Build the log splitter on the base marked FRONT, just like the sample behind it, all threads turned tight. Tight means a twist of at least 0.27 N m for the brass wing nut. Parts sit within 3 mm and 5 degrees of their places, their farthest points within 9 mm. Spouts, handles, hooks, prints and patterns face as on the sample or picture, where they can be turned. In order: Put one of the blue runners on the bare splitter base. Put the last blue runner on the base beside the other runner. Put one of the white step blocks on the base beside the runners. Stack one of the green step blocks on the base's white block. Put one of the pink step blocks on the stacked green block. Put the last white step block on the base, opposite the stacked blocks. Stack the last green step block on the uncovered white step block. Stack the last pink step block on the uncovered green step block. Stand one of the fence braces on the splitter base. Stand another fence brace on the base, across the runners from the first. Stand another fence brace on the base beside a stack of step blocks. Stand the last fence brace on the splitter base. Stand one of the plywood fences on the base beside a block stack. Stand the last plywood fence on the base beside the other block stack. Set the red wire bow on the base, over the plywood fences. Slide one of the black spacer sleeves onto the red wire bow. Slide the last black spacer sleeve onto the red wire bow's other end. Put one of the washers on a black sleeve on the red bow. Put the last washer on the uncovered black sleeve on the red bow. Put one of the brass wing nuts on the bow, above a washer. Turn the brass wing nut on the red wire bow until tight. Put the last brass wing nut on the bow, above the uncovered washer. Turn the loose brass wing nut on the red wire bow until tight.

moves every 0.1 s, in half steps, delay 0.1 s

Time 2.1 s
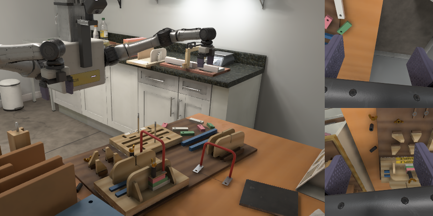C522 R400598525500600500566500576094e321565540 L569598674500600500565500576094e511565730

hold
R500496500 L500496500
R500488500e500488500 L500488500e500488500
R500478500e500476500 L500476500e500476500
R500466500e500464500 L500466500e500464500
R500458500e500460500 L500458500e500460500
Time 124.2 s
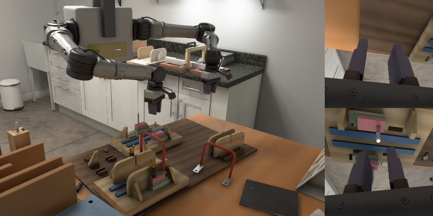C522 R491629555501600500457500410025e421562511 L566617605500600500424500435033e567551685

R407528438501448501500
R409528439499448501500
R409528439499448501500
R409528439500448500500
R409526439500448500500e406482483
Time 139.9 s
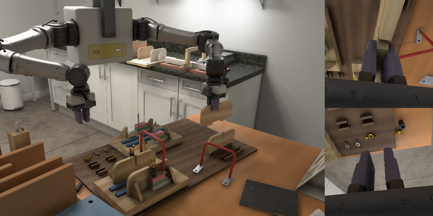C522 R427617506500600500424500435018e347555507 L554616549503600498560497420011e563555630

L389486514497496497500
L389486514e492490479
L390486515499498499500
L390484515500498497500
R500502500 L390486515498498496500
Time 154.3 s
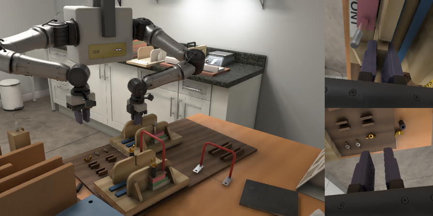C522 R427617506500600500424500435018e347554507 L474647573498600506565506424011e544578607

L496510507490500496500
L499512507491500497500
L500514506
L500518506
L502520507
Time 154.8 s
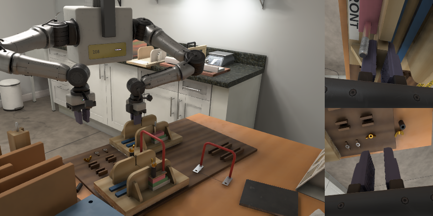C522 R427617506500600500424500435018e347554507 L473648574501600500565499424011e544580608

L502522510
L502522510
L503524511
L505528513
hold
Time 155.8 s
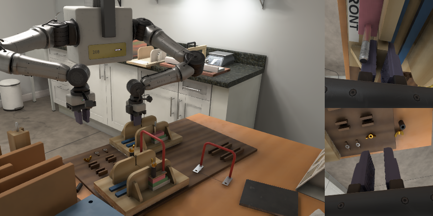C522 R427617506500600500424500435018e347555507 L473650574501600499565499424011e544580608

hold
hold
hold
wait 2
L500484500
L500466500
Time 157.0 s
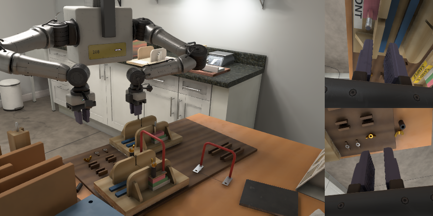C522 R427617506500600500424500435018e347554507 L473631574501600499565499424020e547568606

L500460500
L499482499
L500494500
L500500500
hold
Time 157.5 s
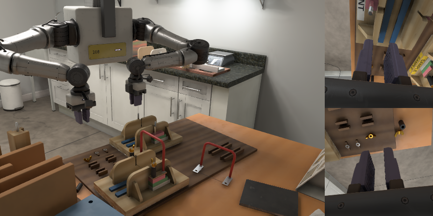C522 R427617506500600500424500435018e347554507 L473624574501600499565499424020e548565606

B501501500
B509503500
B523505500
B534508500
B536509500
B526506500
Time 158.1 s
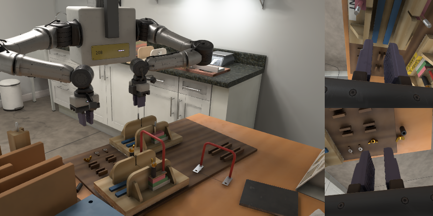C522 R436617499500600500424500435018e357554499 L482624567501600499565499424020e557565598

hold
hold
hold
hold
hold
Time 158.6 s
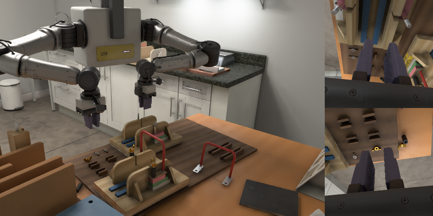C522 R439617497500600500424500435018e359554498 L485624564501600499565499424020e559565596

hold
hold
R500508500e500508500 L500508500e500508500
R500522500e500524500 L500522500e500524500
R500538500e500538500 L500538500e500538500
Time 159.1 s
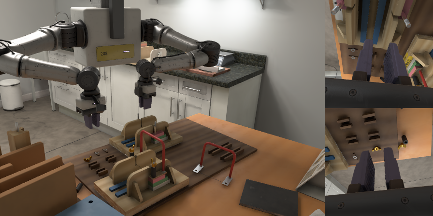C522 R439618496500600500424500435018e359557498 L485625564501600499565499424020e559567596

R500542500e500542500 L500542500e500542500
R500536500e500538500 L500536500e500536500
R500522500e500524500 L500522500e500524500
R500508500 L500508500
hold
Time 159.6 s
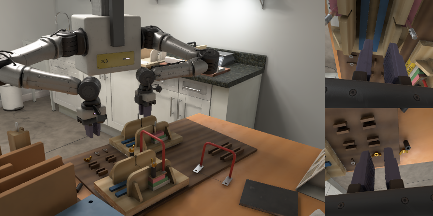C522 R439627496500600500424500435018e359564498 L485633564501600499565499424020e559575596

hold
hold
hold
L511488491500506500510
L526478481500512500500
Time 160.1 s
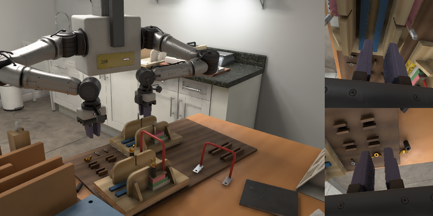C522 R439627496500600500424500435018e359564498 L485633564501600499564499423020e560574596

L553480464499522501500
L572490449497532503500
L586496440497540503500
L588500438499542501500
L588500438499542501500
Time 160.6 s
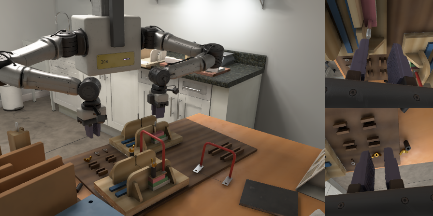C522 R439627496500600500424500435018e359564498 L504630551498600498538499408030e566568604

L587500439497542503500
L587500439496542502500e507488510
L588500438497540500500e503490503
L588500438499540501500e498492496
L588500438499542504500
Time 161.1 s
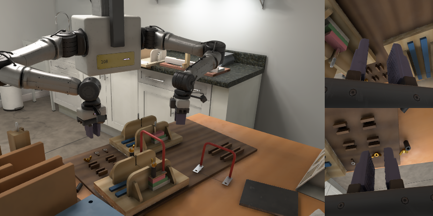C522 R439627496500600500424500435018e359564498 L528630534495600498502498400030e568566606

L587500439499542501500
L587500439499542501500
L586500438500542503500
L586504438500542503500
L580514441499540501500
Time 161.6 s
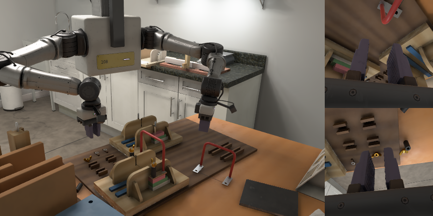C522 R439627496500600500424500435018e359564498 L552630517491600500464497407030e562568597

L570528448499536501500
L547534467500524500500
L521536484500512500500
L505524494
hold
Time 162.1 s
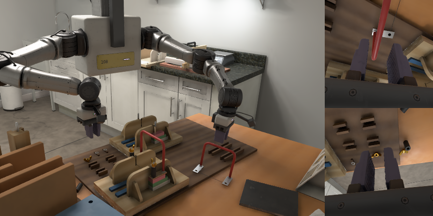C522 R439627496500600500424500435018e359564498 L563637510489599501448496415030e552574587

hold
hold
L500514500
L501526499
L500534497
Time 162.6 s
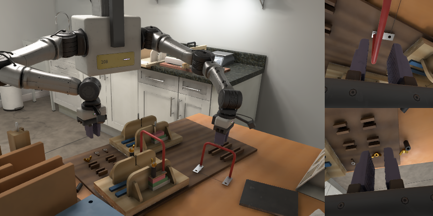C522 R439627496500600500424500435018e359564498 L563640510490599501448496415030e551576587

L501534499e484512488
L503532500
L500524500
L499514499
L500504500
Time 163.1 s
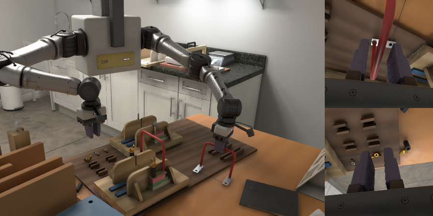C522 R439627496500600500424500435018e359564498 L563647509490599501448496415030e547579585

hold
L500500500499500499470
hold
hold
hold
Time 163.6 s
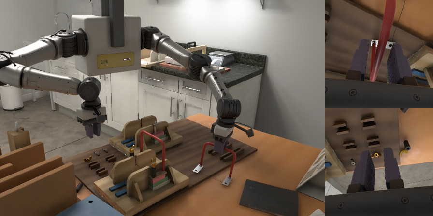C522 R439627496500600500424500435018e359564498 L563647509490600501448495415030e548579585

hold
hold
hold
hold
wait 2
L500480500
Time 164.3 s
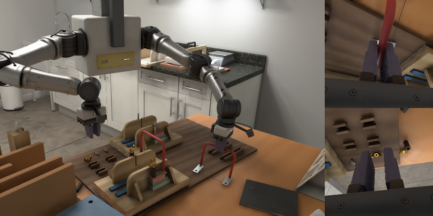C522 R439627496500600500424500435018e359564498 L563647509490600501448496415009e548579585

L500454500
L499422501
L493402507
L478396521501502501500e546438535
L462404535503506500500e548438545
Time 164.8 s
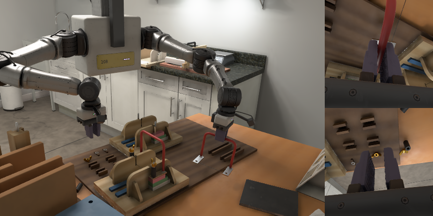C522 R439627496500600500424500435018e359564498 L561630511491600501448496415009e556568591

L445422550503508497500e547448547
L434438562503508497500e543458548
L426452568504510498500e536466550
L422462572506510497500e530472541
L419468572504510496500e521476533
